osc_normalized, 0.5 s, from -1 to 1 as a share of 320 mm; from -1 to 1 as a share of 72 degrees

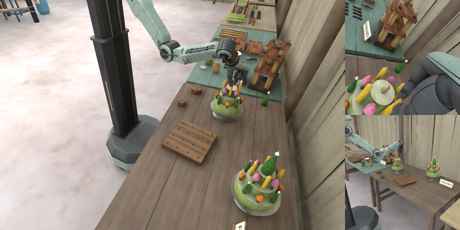R 730 -18 273, 1 4 -100, 50 86 4, 0, tips 19 43 149, 21 69 151, 8 53 78, -14 51 69. Base. Camera 864 -994 847, -34 67 -66, 88 47 2

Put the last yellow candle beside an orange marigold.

[0.000, 0.000, -0.067, 0.000, 0.000, 0.000, 1.00, 0.000, 0.000, 0.000, 0.000, 0.000, 0.000, 0.000, 0.000, 0.000, 0.000, 0.000, 0.000, 0.000, 0.000, 0.000]
